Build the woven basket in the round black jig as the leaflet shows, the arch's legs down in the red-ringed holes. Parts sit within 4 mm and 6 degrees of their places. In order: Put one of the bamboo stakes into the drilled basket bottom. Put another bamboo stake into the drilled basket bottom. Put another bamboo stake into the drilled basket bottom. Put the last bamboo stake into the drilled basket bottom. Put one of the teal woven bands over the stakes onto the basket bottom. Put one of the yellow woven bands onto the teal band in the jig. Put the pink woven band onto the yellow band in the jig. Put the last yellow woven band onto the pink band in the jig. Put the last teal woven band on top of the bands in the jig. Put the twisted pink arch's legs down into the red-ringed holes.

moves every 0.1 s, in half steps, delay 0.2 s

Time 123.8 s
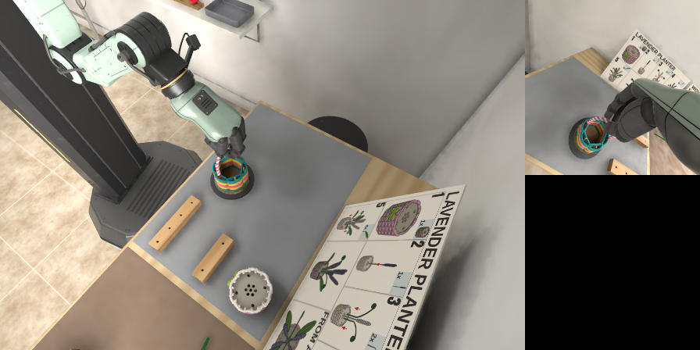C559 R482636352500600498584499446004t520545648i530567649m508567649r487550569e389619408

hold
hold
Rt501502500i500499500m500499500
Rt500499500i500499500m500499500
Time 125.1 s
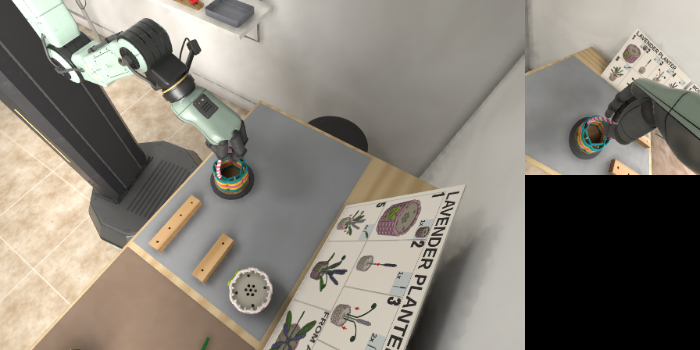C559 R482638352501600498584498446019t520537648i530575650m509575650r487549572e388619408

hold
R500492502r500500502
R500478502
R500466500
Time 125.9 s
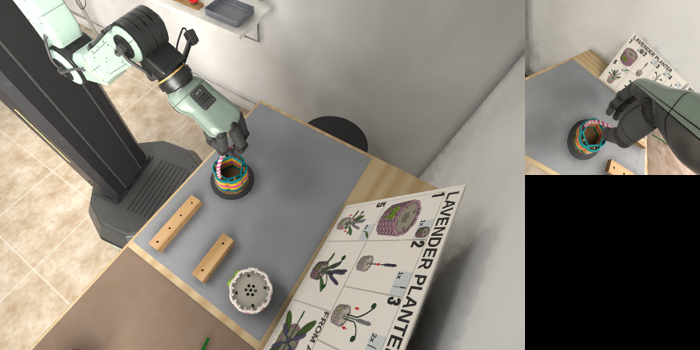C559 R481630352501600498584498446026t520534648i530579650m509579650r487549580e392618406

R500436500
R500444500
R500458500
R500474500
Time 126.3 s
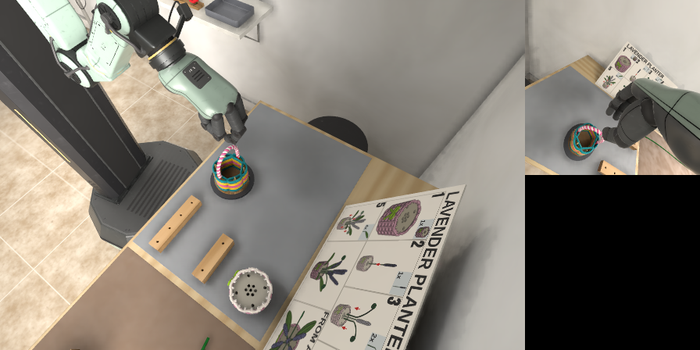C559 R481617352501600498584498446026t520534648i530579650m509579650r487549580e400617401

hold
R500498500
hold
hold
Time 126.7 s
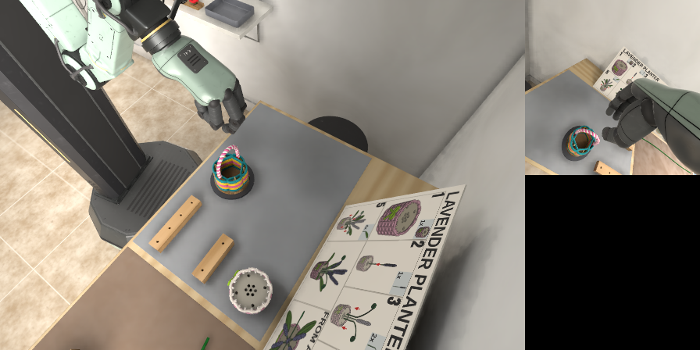C559 R481612352501600498584498446026t520534648i530579650m509579650r487549580e402616399

hold
hold
hold
hold
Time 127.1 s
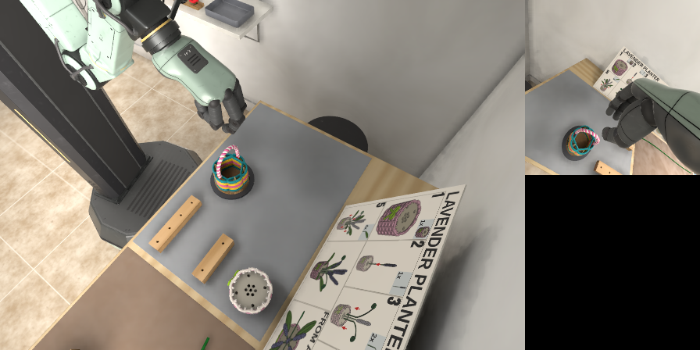C559 R481612352501600498584498446026t520534648i530579650m509579650r487549580e402616399

hold
hold
hold
hold
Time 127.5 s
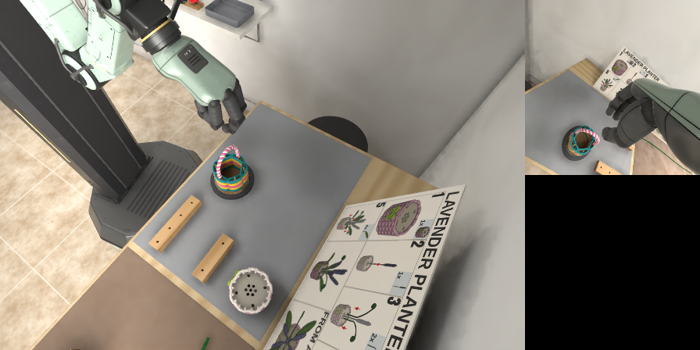C559 R481612352501600498584498446026t520534648i530579650m509579650r487549580e402616399

done
